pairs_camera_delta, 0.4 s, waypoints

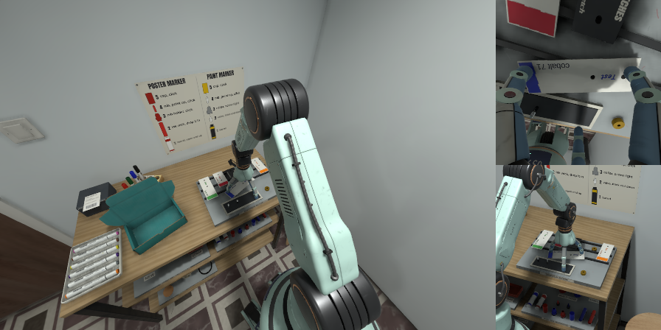R -19 113 834, 2 73 69, 96 -20 19, 142, tips 0 -82 146, 71 41 146, -71 41 147. Base. Camera 713, 0 -71 -70

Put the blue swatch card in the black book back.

position x=+3 y=+0 z=-1 rotation rx=-0.4 ry=-3.9 rz=-3.5 thumb thumb_x=+0 thumb_y=-1 thumb_z=+0 index index_x=-1 index_y=-1 index_z=+0 middle middle_x=+0 middle_y=+0 middle_z=+0
